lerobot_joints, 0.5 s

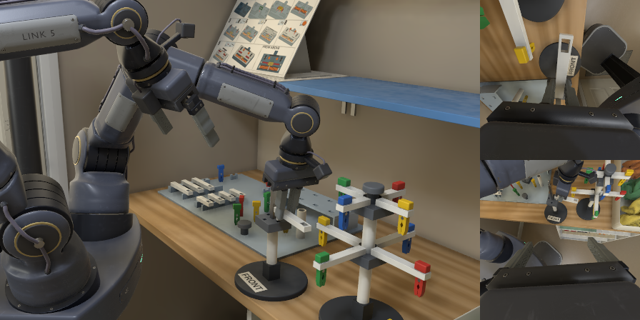R joints -26 -22 2 114 -5 66 -22, 308 -135 405, 38 41 -83, 73 -68 0, 110. L joints -58 62 -60 76 22 78 -57, 495 45 191, -10 19 -98, -89 -46 0, 17. Torso joints 584. Base. Camera 405 -973 597, -1 96 -28, 100 1 2
{"right_j1.pos": -26.0, "right_j2.pos": -22.3, "right_j3.pos": 1.8, "right_j4.pos": 113.7, "right_j5.pos": -5.1, "right_j6.pos": 66.4, "right_j7.pos": -21.8, "right_grip.pos": 100, "left_j1.pos": -57.8, "left_j2.pos": 61.9, "left_j3.pos": -59.8, "left_j4.pos": 75.9, "left_j5.pos": 21.5, "left_j6.pos": 77.5, "left_j7.pos": -56.9, "left_grip.pos": 16, "t1.pos": 583.5, "forward.pos": 0.0, "left.pos": 0.0, "turn_left.pos": 0.0}

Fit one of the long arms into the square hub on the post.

{"right_j1.pos": -26.0, "right_j2.pos": -22.3, "right_j3.pos": 1.9, "right_j4.pos": 113.7, "right_j5.pos": -5.1, "right_j6.pos": 66.4, "right_j7.pos": -21.8, "right_grip.pos": 100, "left_j1.pos": -57.4, "left_j2.pos": 62.8, "left_j3.pos": -58.9, "left_j4.pos": 76.9, "left_j5.pos": 22.0, "left_j6.pos": 75.7, "left_j7.pos": -56.9, "left_grip.pos": 8, "t1.pos": 583.5, "forward.pos": 0.1, "left.pos": -0.1, "turn_left.pos": 0.0}
